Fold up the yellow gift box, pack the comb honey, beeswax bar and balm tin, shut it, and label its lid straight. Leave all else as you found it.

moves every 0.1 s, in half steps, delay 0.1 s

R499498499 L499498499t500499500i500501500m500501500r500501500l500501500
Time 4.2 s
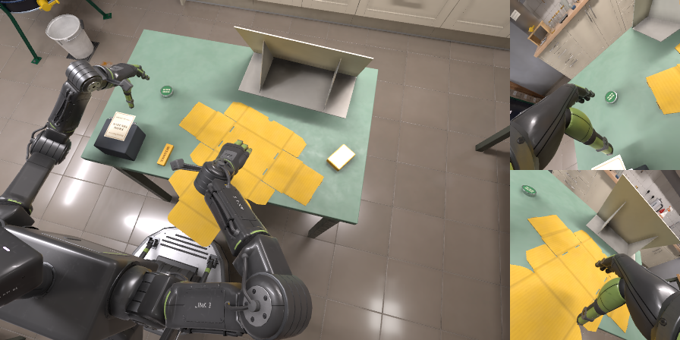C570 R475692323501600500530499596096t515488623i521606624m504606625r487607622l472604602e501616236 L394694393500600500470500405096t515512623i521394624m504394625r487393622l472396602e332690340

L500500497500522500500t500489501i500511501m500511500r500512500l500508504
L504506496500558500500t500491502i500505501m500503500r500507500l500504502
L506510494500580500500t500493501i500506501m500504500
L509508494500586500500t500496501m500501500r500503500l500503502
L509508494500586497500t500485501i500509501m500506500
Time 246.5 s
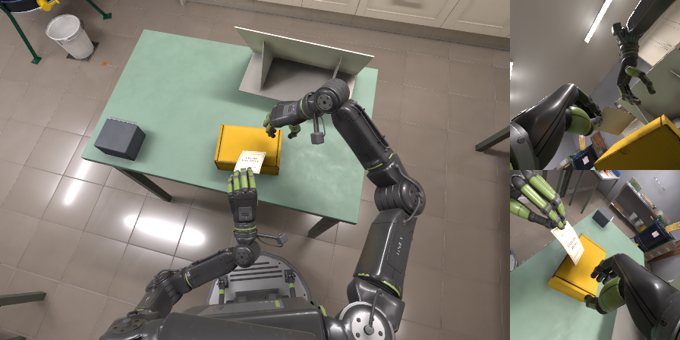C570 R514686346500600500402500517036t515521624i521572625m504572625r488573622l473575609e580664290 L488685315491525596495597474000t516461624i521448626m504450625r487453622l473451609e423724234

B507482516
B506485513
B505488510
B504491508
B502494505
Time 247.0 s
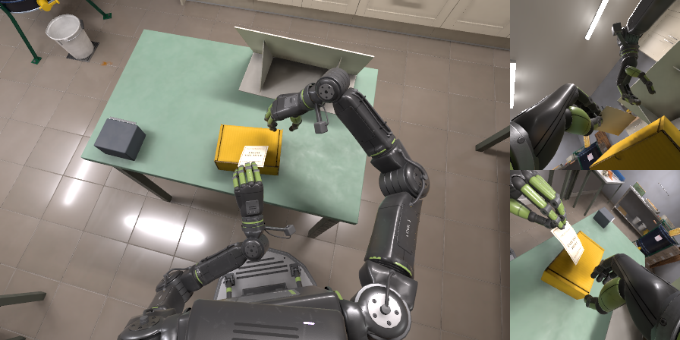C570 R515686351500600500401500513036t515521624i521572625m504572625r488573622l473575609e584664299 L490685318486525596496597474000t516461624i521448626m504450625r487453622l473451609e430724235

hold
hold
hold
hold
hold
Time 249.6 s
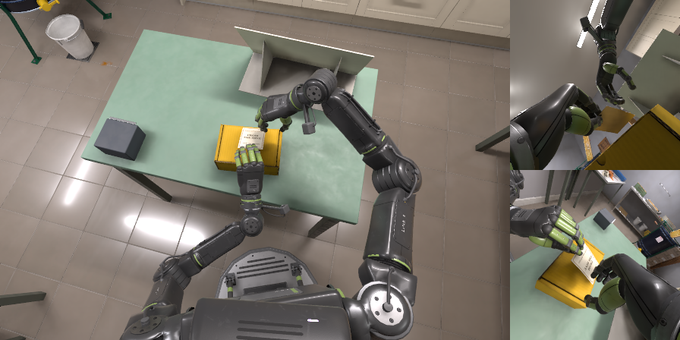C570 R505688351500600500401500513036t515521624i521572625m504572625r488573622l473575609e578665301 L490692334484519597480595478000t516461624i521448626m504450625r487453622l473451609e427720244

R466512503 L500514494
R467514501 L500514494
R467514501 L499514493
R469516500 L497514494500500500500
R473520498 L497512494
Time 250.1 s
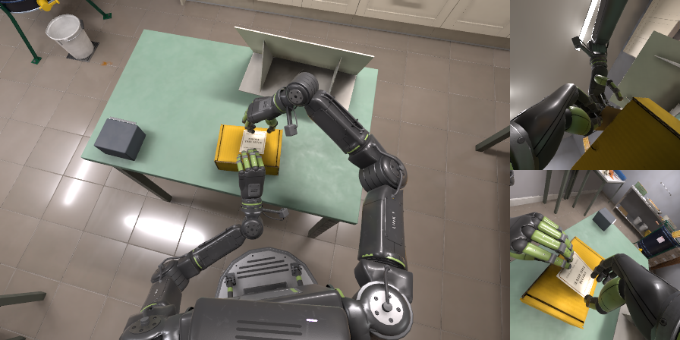C570 R496693352500600500401500513036t515521624i521572625m504572625r488573622l473575609e571667303 L490696333485519597479595478000t516461624i521448626m504450625r487453622l473451609e426720242

R477522500 L497510494
R484522498 L499506496
R493522499 L500502497
R497522497 L500500497
R500520497
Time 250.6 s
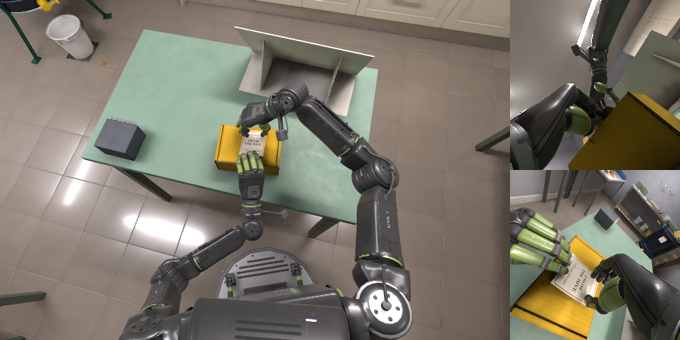C570 R492700352500600500401500513036t515521624i521572625m504572625r488573622l473575609e569670303 L490698332484519597479595478000t515461624i521448626m504450625r487453622l473451609e426720241

R500510497
hold
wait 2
Rt500500501 Lt501496499i500502499m500502499
Lt500499500i500501500m500501500
Lt500501500i500499500m500499500r500499500l500499500
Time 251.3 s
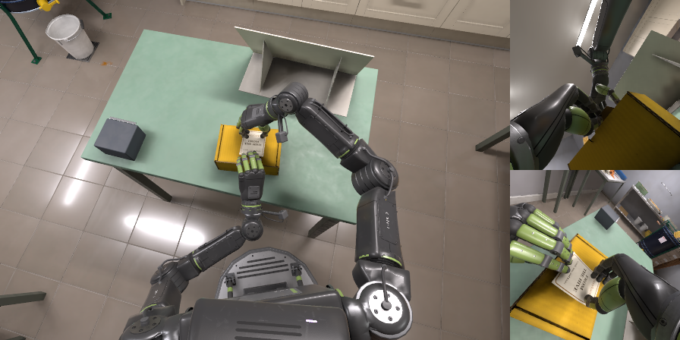C570 R492700352500600500401500513035t515522624i521572625m504572625r488573622l473575609e569670303 L490698332484519597479595478000t516461624i521448626m504450625r487453622l473451609e426720241

Lt500503500i500497500m500497500r500496500l500496500
L500498500t500505500i500494500m500494500r500494500l500495500
Lt499510500i500489500m500489500r500487501l500485500
Rt500499500 Lt499512500i500492500m500490500r500490500
Lt499512500r501493499l500491500
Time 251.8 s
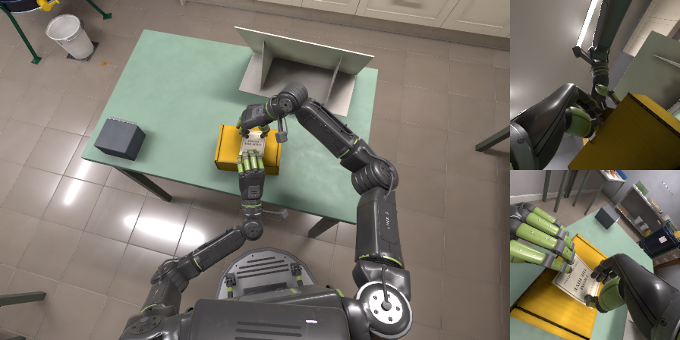C570 R492700352500600500401500513035t515522625i521572625m504572625r488573622l473575609e569670303 L490697332484519597479595478011t516466623i521439626m504440625r487442622l473438609e426720242

Lt499512501r500495499l500497500
Lt499513501
Rm500501500 Lt499517501i500497500m500497500r500495500l500496500
L497506497t499518501
L496506499t499521501i500495500m500495500r500495500l500494500
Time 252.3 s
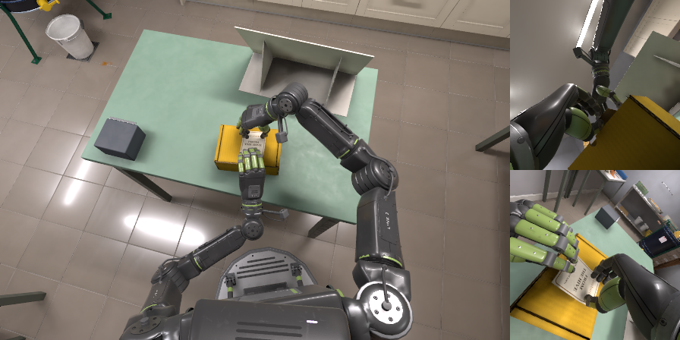C570 R492701352500600500401500513036t515522625i521572625m504572625r488573622l473575609e569670303 L491696332485519597480595478019t516470623i521436626m504436625r487435621l473433609e426720242

L496506499t499521501m500496500
L497506500t499525501i500495500m500494500r500495500l500495500
Rt500498500 L497506500t499524500i500496500m500496500r500496500
L494506500t499527500i500494500m500495500r500494500l500495500
L494508500t499525499i500496500r500496500
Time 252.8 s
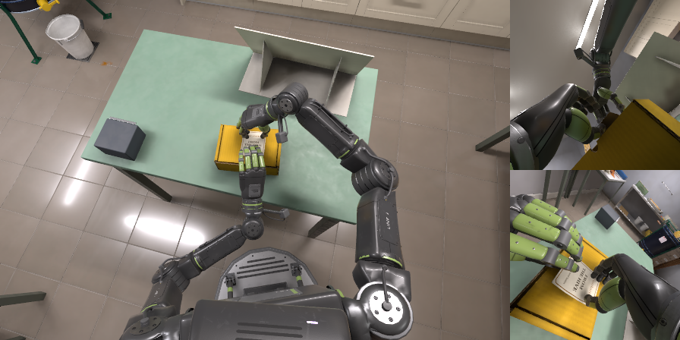C570 R493701352500600500401500513036t515522624i521572625m504573625r488573622l473575609e569670303 L491695332485519597480595478033t516478623i521430626m504429625r487429621l473427609e427720242

L494510500t498527498i500495500m500495500r500495500l500495500
Rt499498500 L493512501t498526498m500496500
L493512501t498527497i500495500m500494500r500495500l500495500
L493512501t498526496m500496500
Rm500500501 L494512500t498521497i500494500m500495500r500494500l500494500
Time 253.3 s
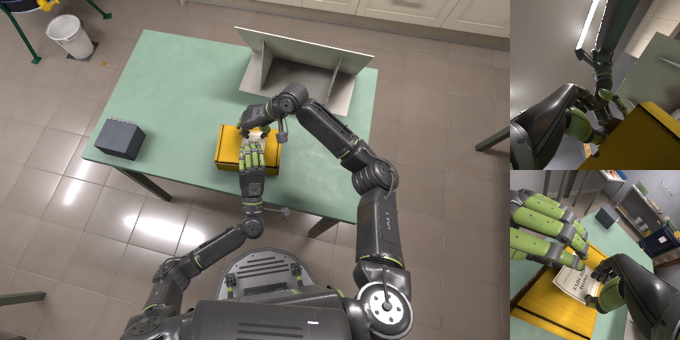C570 R493701352500600500401500513036t515522624i521572625m504572625r488573622l473575609e569670303 L491693333485519597480595478053t516489624i521422626m504421625r487421621l473419609e427720243

Rt499498500 L494512500t498519497r500496500l500496500
Rt499498500m500500501 L494510500t498515498i500495500m500495500r500495500l500495500
L494508500t498507500m500497500
Rt500500501 L494506500t498503500
Rt500501500 L494504500t499502500
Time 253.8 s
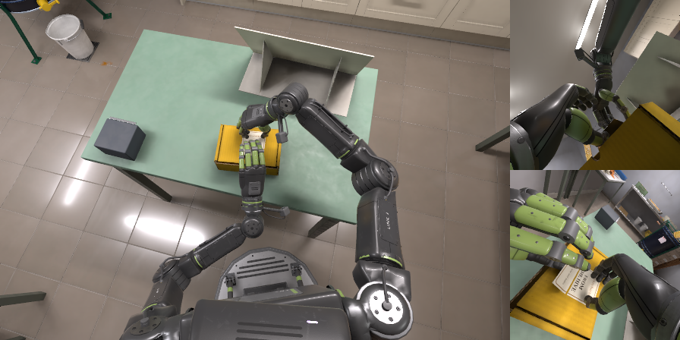C570 R492701352500600500401500513037t515520624i521572625m504572625r488573622l473575609e569671303 L491693333484520597480595477061t516491625i521416626m504416625r487415621l473413609e427720243

L496498499t499501499
L497496494t499503500
Rt501502500 L497496491t500497500i500503500m500501500
Rm500502500 L499496487t500499500i499500500m500499500
L497496483
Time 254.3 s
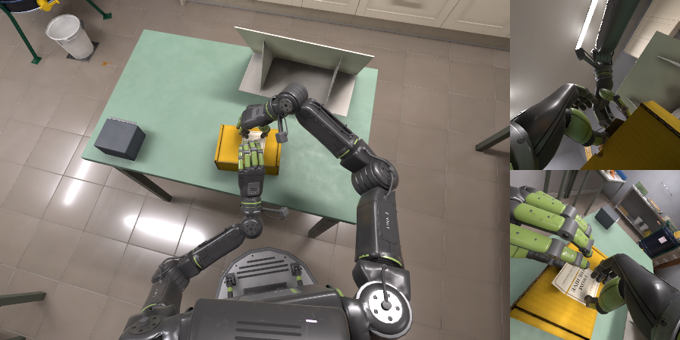C570 R492701352500600500401500513036t515521624i521572625m504571625r488573622l473575609e569671303 L490692332484520597479595477059t515491625i521417626m504416625r487415621l473413609e426720242

L496496479i500498500m500499500
L496496476
Rm500501501 L496496470
L496498470
L497498480e492500494
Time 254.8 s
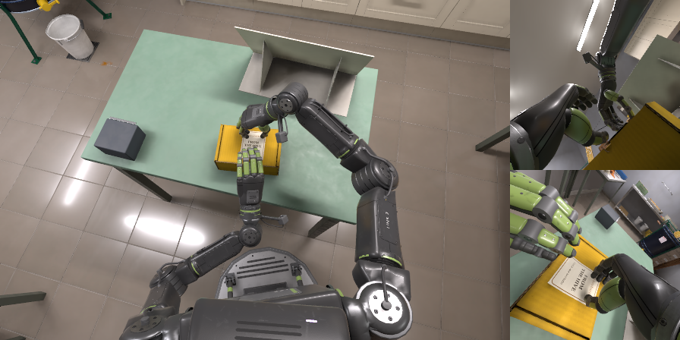C570 R492701352500600500401500513036t515522624i521572625m504572625r488573622l473575609e569670303 L489692325485520597479595477061t515491625i521415626m504415625r487415621l473413609e425721238

hold
hold
Rm500502501
R500500494 L499494493
R497488480 L495482463
R496476465 L489470432
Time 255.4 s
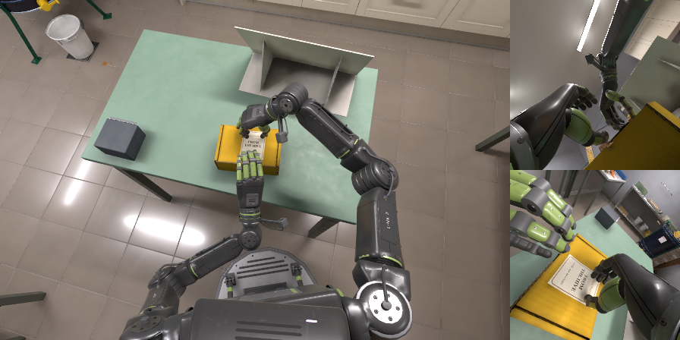C570 R492700352500600500401500513036t515522624i521572625m504573626r488573622l473575609e570671302 L489691323484520597479595477061t515491625i521415626m504415625r487415621l473413609e423722236

R496482459t500499500m500500499 L491468433
R495500463m500499499 L493476453
R496514476 L496488479
R497516486m500499500 L499496496
R496500467
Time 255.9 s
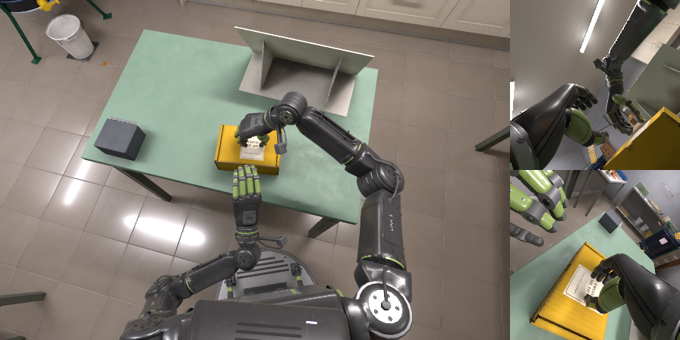C570 R491699344500600500401500513037t515521624i521572625m504573625r488573622l473575609e573672301 L487685311484520597479595477061t515491625i521415626m504415625r487415621l473413609e422723230

R493482445e523496495
R493492456
R497512480
R499516496
hold
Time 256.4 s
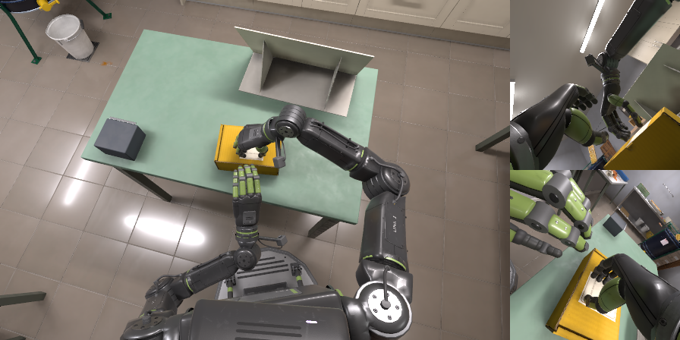C570 R490701335500600500401500513036t515521624i521572625m504572625r488573622l473575609e577674299 L487685311484520597479595477061t515491625i521415626m504415625r487415621l473413609e422723230

hold
R500498497
Rt499500500
R500502497
R500504497m500501500
hold
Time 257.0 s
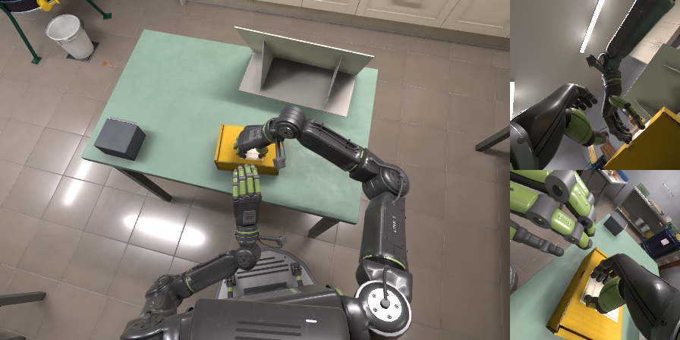C570 R490701335500600500401500513036t515521624i521572625m504572625r488573622l473575609e577674299 L487685311484520597479595477061t515491625i521415626m504415625r487415621l473413609e422723230

hold
R517474492t500487500i500512500m500512500r500512500l500512500 L483496500
R538446485t500484500m500515500 L463494500e462486498
R564444476t500489500m500511500 L439492501
R584462468t500497500m500503500 L422488504
R591472464 L417488504
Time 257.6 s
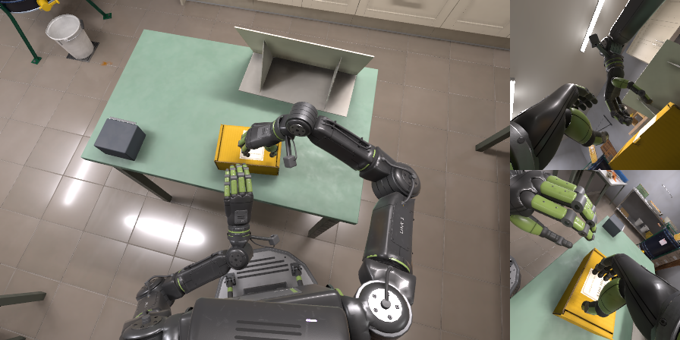C570 R501692332500600501401500513062t515508624i521584625m504586625r488584622l473587609e588670295 L477684312485520597479595477061t515491625i521415626m504415625r487415621l473413609e410719228

R592470465 L414488504
R591470467m500499500 L412488505
R592472465 L412488505
R592470465 L415488505
R585472467 L422488504e434440478
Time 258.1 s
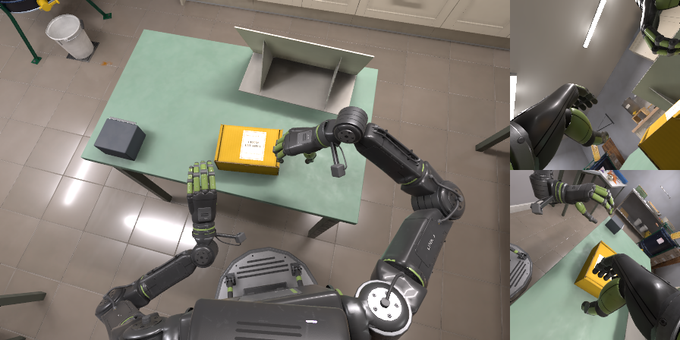C570 R527685322500600501401500513061t515509625i521584625m504584625r488584622l473587609e609665281 L454682314485520597479595478061t515491625i521415626m504415625r487415621l473413609e388705221

R552482479 L450492501
L483496500
hold
hold
hold
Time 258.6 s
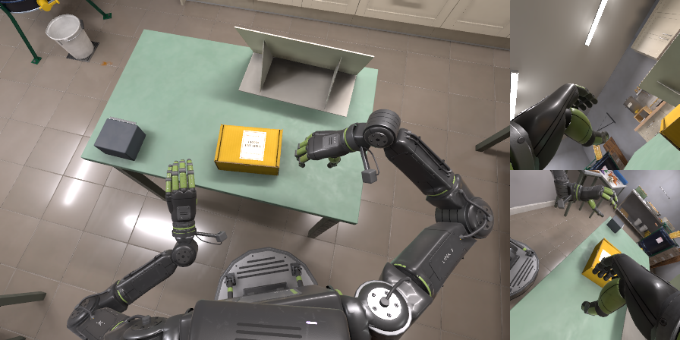C570 R536682319500600500401500513061t515509625i521584625m504584625r488584622l473587609e613664276 L445680314485520597479595478061t515491625i521415626m504415625r487415621l473413609e383700220

hold
hold
hold
hold
hold
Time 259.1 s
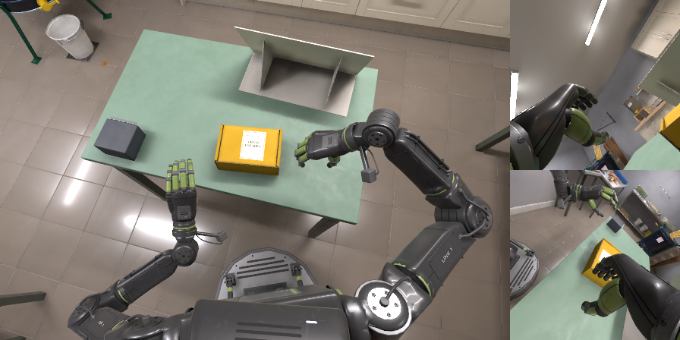C570 R536682319500600500401500513061t515509625i521584625m504584625r488584622l473587609e613664276 L445681314484520597479595477061t515491625i521415626m504415625r487415621l473413609e383700220

hold
hold
hold
hold
hold
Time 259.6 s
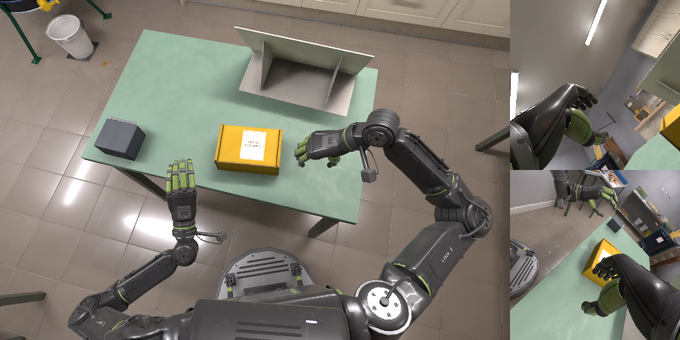C570 R536682319500600500401500513061t515509625i521584625m504584625r488584622l473587609e613664276 L445681314484520597479595477061t515491625i521415626m504415625r487415621l473413609e383700220

done
